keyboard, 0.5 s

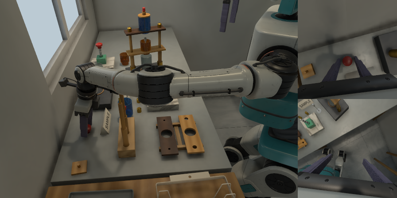R 345 348 1016, 0 100 0, 55 0 84, 128. L -273 615 644, -21 98 1, 6 0 100, 56. Base. Camera 636, -2 60 80, 100 4 0

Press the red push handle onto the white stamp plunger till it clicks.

L> d2 r15 w3 x28
